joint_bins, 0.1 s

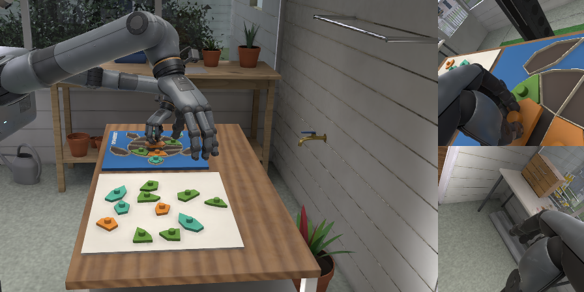R joints 92 60 -57 38 -123 85 -141, 740 -430 1230, 0 0 -100, 69 -72 0, 96, tips 17 -13 122, 29 106 123, 6 107 125, -18 107 121. L joints 26 69 -23 59 104 -108 -128, 434 546 866, -1 -4 -100, 46 89 -4, 11, tips 17 -33 123, 25 -62 124, 6 -60 124, -13 -42 56. Torso joints 678. Base. Camera 870 -1325 1560, -8 93 -35, 99 10 4

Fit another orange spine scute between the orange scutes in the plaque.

128 128 128 128 128 128 128 255 128 128 128 128 128 128 128 128 128 128 128 128 129 127 127 126 127 128 127 0 128 128 128 128 128 128 128 128 128 128 128 128 128 128 128 128
